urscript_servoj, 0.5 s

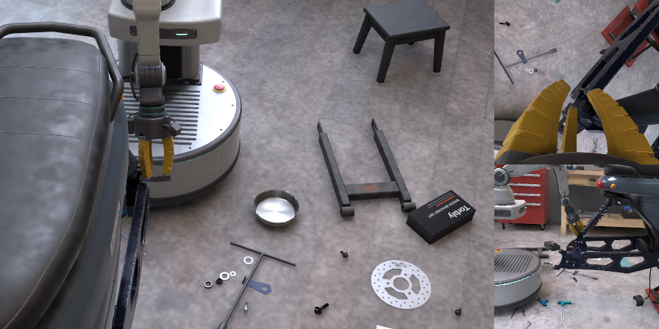R joints -7 64 108 -18 126, 555 63 470, 45 5 -89, 79 -50 37, 35. Torso joints 227. Camera 1754 232 1654, -72 3 -69, 0 100 5
servoj([-0.1190, 1.1143, 1.8802, -0.3167, 2.1990])
rq_move(166)
set_torso([0.227])

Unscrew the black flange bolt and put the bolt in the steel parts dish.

servoj([-0.1154, 1.1391, 1.8541, -0.3189, 2.1990])
rq_move(169)
